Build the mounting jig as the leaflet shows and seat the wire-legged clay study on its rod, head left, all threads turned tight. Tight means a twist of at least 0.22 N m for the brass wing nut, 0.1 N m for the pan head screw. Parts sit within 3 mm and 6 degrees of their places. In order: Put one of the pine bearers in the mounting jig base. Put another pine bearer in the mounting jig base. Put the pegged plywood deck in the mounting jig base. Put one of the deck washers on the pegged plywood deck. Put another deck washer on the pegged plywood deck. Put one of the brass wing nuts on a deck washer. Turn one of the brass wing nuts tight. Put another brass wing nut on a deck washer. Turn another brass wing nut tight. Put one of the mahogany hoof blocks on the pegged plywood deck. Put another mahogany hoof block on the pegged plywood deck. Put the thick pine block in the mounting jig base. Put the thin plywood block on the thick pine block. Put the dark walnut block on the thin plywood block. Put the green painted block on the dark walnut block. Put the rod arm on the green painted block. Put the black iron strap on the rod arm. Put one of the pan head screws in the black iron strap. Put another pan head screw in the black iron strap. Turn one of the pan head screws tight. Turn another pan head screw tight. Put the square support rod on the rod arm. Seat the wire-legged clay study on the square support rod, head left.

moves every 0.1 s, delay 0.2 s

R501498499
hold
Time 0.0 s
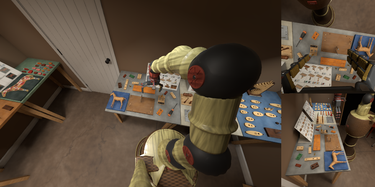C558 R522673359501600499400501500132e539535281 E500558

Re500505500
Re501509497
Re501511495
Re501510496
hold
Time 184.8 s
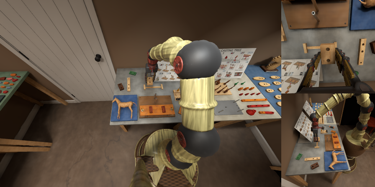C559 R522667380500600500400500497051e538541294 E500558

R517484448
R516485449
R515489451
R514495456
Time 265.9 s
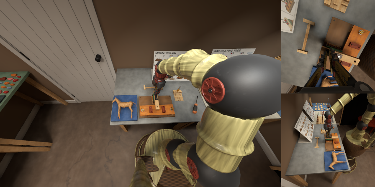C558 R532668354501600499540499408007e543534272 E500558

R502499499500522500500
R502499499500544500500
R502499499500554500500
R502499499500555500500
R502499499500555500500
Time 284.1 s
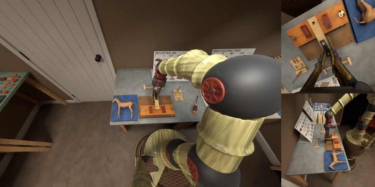C558 R532668353501600499400501505016e543534272 E500558

R500499500500443500500
R500499500500444500500
R500499500500444500500
R501498499500443500500
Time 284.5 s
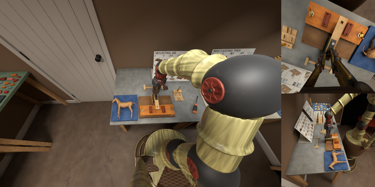C558 R532668353501600499421500439016e543534272 E500558

R501498499500443500500
R501498499500443500500
R500498499500443500500
R500499499500443500500
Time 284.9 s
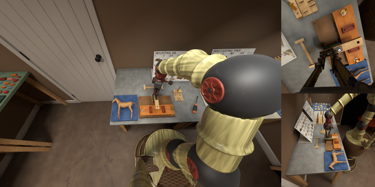C558 R532668354501600499491499400016e543534272 E500558

R500499499500443500500
R500499499500443500500
R500499498500444500500
R501499498500444500500
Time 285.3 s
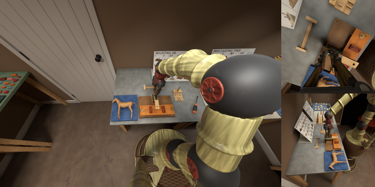C558 R531668354501600499574499432016e543534272 E500558

R501499498500447500500
R501499499500465500500
hold
hold
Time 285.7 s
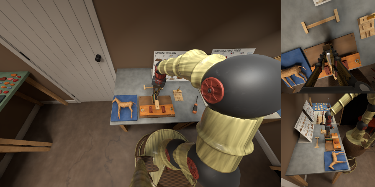C558 R531668353501600499599499485016e543534272 E500558

R501499499500500501491
hold
hold
hold
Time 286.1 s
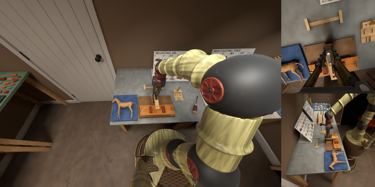C558 R531668353500600499599500487013e543534272 E500558

hold
hold
hold
hold
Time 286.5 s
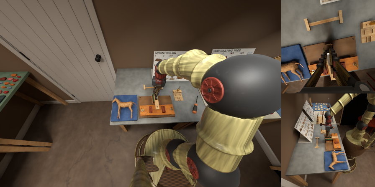C558 R531668353500600499599499487008e543534272 E500558

R501498499500523500500
R501498500500546500500
R501498500500556500500
R501498500500557500500
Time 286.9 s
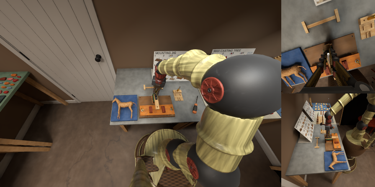C558 R531668353501600499585499448008e543534272 E500558

R501498500500557500500
R502498499500557500500
R502498499501557500500
R502498499501557500500
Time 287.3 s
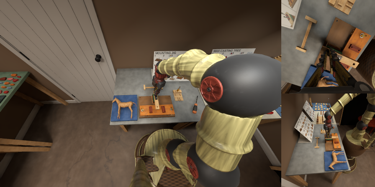C558 R531668354500600499521499402007e543534273 E500558

R502498499500557500500
R502498499500557500500
R502498499500557500500
R502498499500557500500
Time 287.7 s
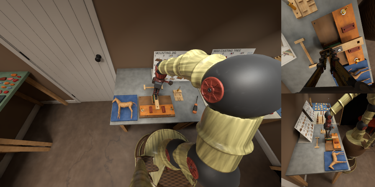C558 R532668353501600499451499413007e543534272 E500558

R502498499500557500500
R502498498500557500500
R502498498500557500500
R502498498500557500500
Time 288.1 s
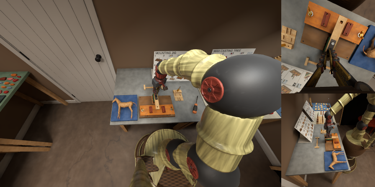C558 R532668353501600499403500476007e543534272 E500558

R501498498500557500500
R501498498500557500500
R501498498500557499500
R501498498500557499500
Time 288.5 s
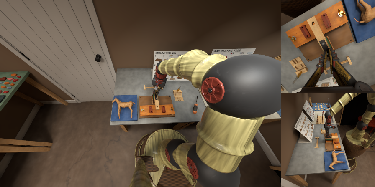C558 R532668353500600499416501554007e543534272 E500558

R501498498500557500500
R501498498500557500500
R501498498500557500500
R501498498500557500500
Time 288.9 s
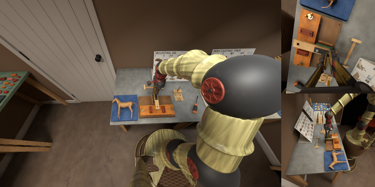C558 R532668353500600499482501598007e543534272 E500558

R501498499500557500500
R500498499500557500500
R500498499500557499500
R500498499500553499500
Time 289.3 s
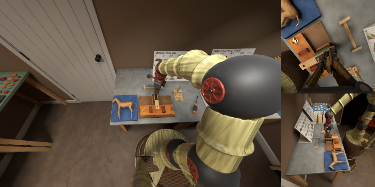C558 R531668353500600499560501580007e543534272 E500558

R501498499500535500500
hold
hold
hold
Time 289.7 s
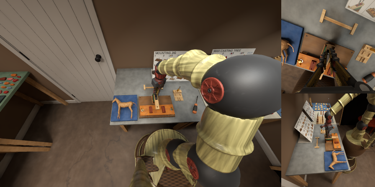C558 R531669353501600499591500540007e543534272 E500558

R501498499500499500508
R501498499500495500500
R501498498500476500500
R501498498500456500500
R501497498500445500500
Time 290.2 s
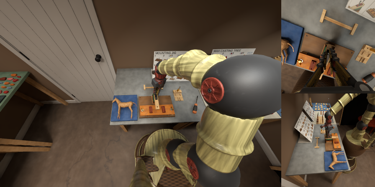C558 R531668353501600499580500560009e543534272 E500558

R502498499500443500500
R502498499500443500500
R502499499500443500500
R502498499499443500500
